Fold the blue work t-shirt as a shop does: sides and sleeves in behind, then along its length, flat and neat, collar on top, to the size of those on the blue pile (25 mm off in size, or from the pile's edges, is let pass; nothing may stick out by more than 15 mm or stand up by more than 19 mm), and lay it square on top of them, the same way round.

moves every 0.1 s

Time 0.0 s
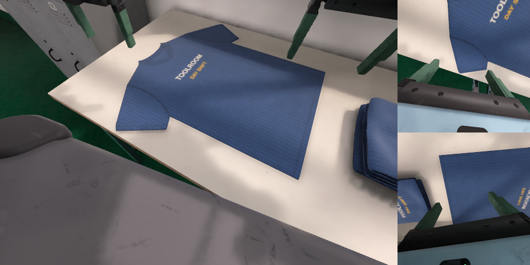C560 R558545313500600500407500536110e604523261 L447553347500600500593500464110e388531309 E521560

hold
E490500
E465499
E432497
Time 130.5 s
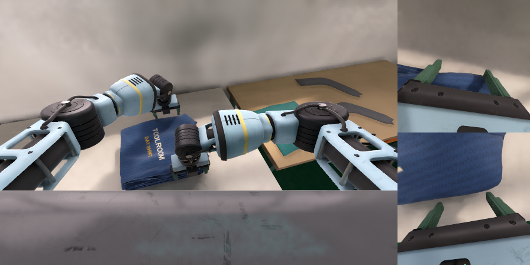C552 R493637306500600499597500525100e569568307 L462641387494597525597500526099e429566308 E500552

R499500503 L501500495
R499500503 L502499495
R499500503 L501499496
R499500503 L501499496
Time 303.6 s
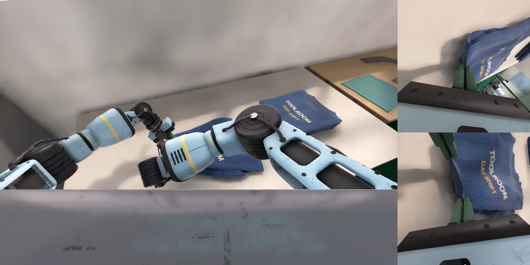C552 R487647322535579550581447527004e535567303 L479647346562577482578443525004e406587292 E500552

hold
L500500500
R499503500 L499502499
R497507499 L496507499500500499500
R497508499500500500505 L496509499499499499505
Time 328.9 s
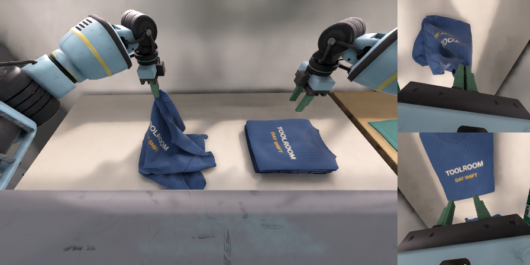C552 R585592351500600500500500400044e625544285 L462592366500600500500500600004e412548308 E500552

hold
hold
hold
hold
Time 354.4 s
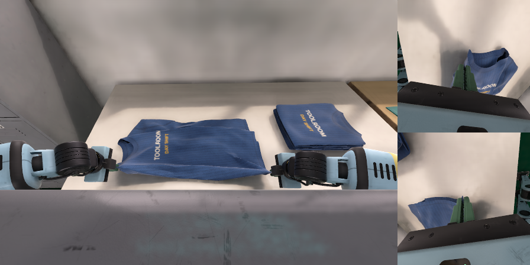C552 R574646312500595533500533405004e637563261 L420640315500595532500468595004e360559256 E500552

R500523477502500500500 L500520479502500500500
R500521479e501514487 L500520480
R500513487e501511489 L500512487
R501505495
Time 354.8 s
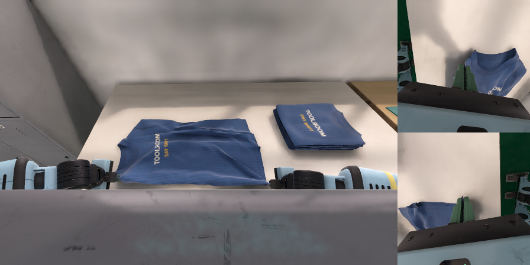C552 R574654304500594534500534406004e638568257 L420648308501594534500466594004e360561253 E500552

hold
hold
hold
hold
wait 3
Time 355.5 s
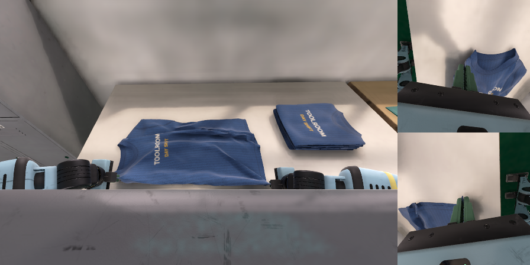C552 R574654303500594534500534406004e638568257 L420648308500594534500466594004e360561253 E500552

R500500500500500500514
R500500500500500500522
hold
hold
hold
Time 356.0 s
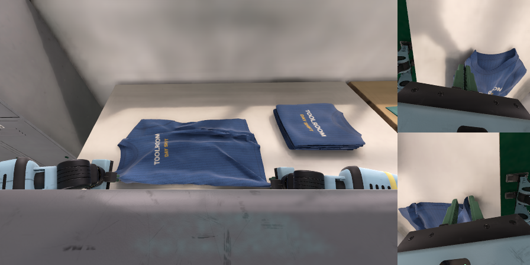C552 R574654303500594534500534406026e638568257 L420648308500594534500466594004e360561253 E500552

R500499501500500500505
R502495502
R503490503499500500505
R504488503498500500500
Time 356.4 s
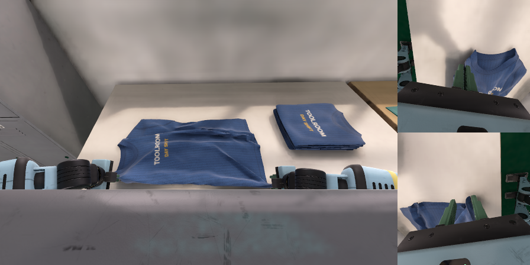C552 R575652304500594533500533406036e638567256 L420648308500594534500466594004e360561253 E500552

R504487505497499500503
R503483511494498499500
R501477518492498499503
R499474522491497499500
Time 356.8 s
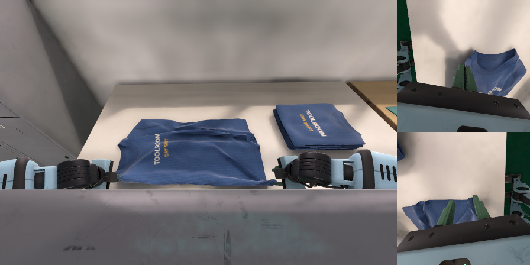C552 R576646308500596528502527404042e638563259 L420648308500594534500466594004e360561253 E500552

R498475522491497499500
R497481520491497500500
R496488518492496500500
R495492518493496499500
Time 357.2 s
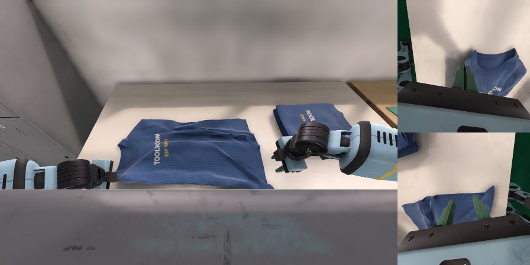C552 R575636317500599513507513401042e635561266 L420648308500594534500466594004e360561253 E500552

R495492517494497499500
R497494510496498500500
hold
hold
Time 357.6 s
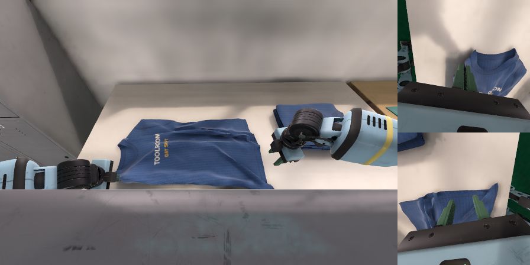C552 R574634322500600507511507401042e633561271 L420648308500594534500466594004e360561253 E500552

hold
R495510501499502500500
R490520502498503500500
R488524503497503500500
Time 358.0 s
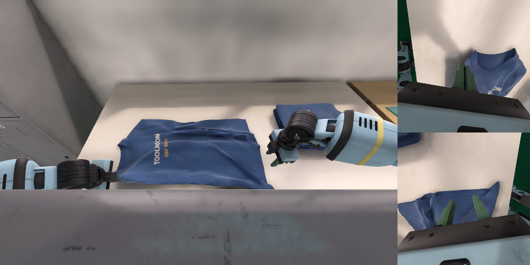C552 R572638322500600505508505401042e630564273 L420648308500594534500466594004e360561253 E500552

R488524503497502500500
R488524502497502500500
R489522501497502500500
R493518502
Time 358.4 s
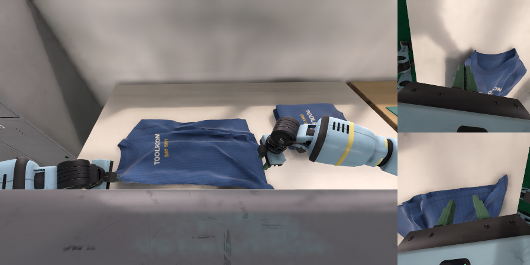C552 R567648323500600500505500400042e625570278 L420648308500594534500466594004e360561253 E500552

R498514501
R500512500
R500512499
R500511500
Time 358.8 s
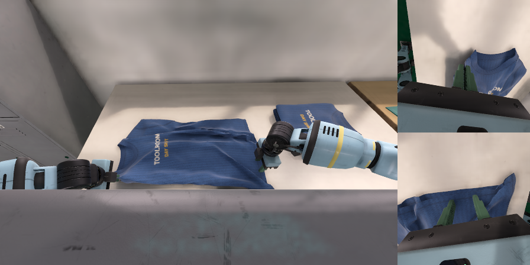C552 R566654324500600500505500400042e623572279 L420648308500594534500466594004e360561253 E500552

R500508501e498500502
R500504500
hold
hold
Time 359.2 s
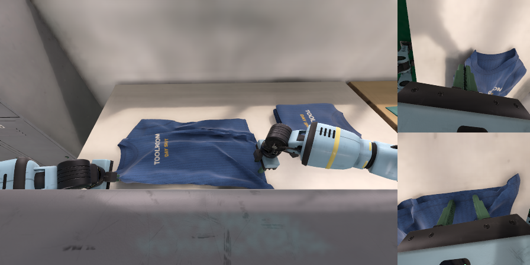C552 R566657324500600500505500400042e622573279 L420648308500594534500466594004e360561253 E500552

hold
hold
R500502500
hold
R500502500
R500503500
hold
R500503500500500500493
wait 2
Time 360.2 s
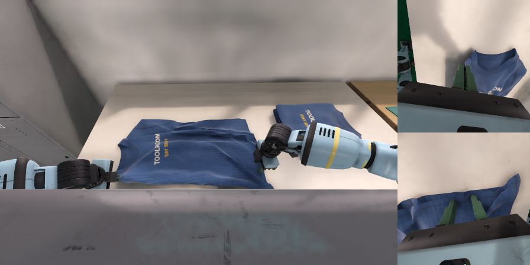C552 R566657324500600500505500400035e622573280 L420648308500594534500466594004e360561254 E500552

hold
R500503500500500500496
hold
R501502500500500500494
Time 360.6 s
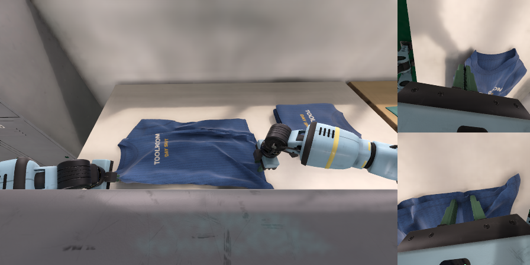C552 R566657324500600500505500400031e622573280 L420648308500594534500466594004e360561253 E500552

hold
R501503500500501500496
hold
R500503500500500500494 L500500500
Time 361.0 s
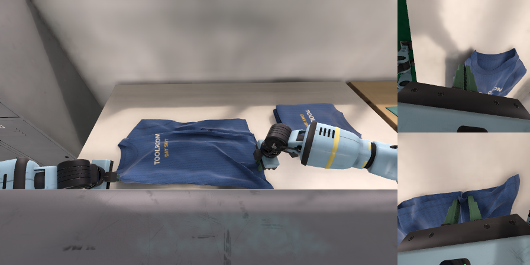C552 R566657324500600500504500400022e622573280 L420648308500594534500466594004e360561253 E500552

hold
R501503499500500500496
hold
R501503500500500500496
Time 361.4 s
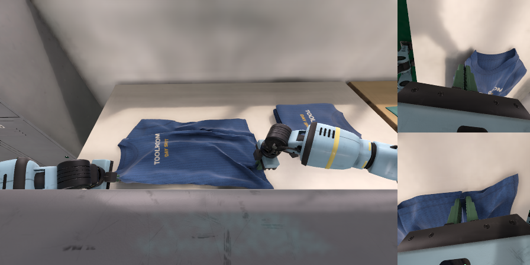C552 R566657324500600500505500400012e622573279 L420648308500594534500466594004e360561253 E500552

hold
hold
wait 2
R500503500500500500495
hold
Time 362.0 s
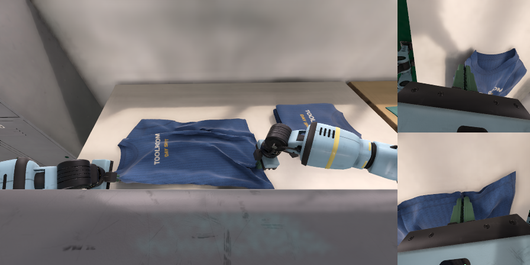C552 R566657324500600500505500400004e622573279 L420648308500594534500466594004e360561253 E500552

hold
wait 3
R502494498501500500500 L498494504499501501500
R503484497502500500500 L496489507497501501500
R503477498503501501500 L496486509496500500500
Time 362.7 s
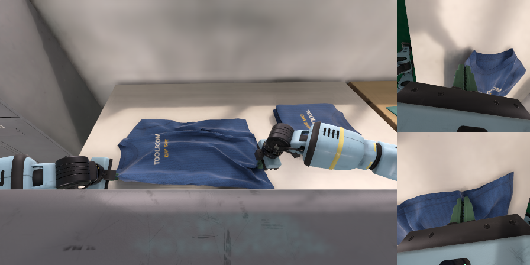C552 R566655323500600501505501400004e624571278 L419646308500595533501467595004e360560253 E500552

R502477497503501500500 L496487508496500500500
R502478497503501500500 L496487508495500500500
R502477498503501500500 L496486508495500500500
R502474498 L496480508496500500500
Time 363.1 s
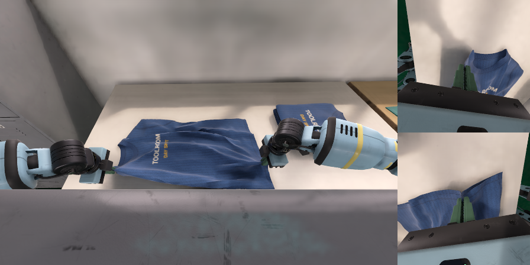C552 R567643322500600507503507400004e628567275 L417640313500597525501475597004e360558255 E500552

R501470499501501500500 L496474508496500500500
R502468499 L496471508496500500500
R502468499500501500500e506485499 L496470508496500500500
R501469499500501500500e505484499 L497470508496500500500
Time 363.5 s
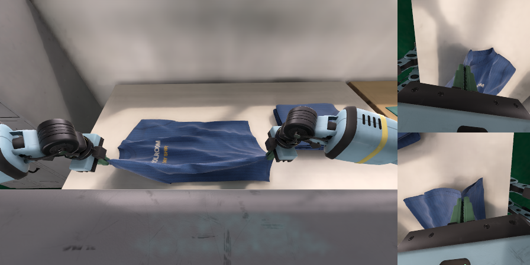C552 R568631322500600509502509400004e631561274 L415629316500598520500480598004e359554255 E500552

R501469499501501500500 L497471508496501500500
R501467500501501500500 L496470508497501500500
R502469499500501500500 L496472507496500500500
R502468499501501500500 L497471508496500500500
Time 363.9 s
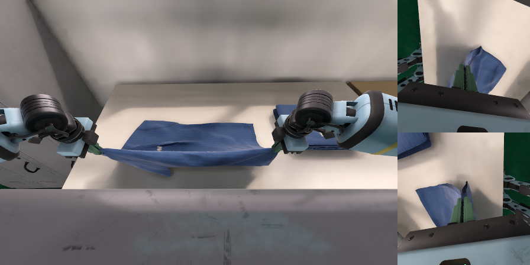C552 R569616322500600510501510400004e633556273 L414615320500599515501486599004e359550257 E500552

R501468499 L497470508496500500500
R501467501499501500500 L498468505497500500500e502489507
R501466502498501500500 L498467503497500500500
R500466502497500500500 L499466502497500500500
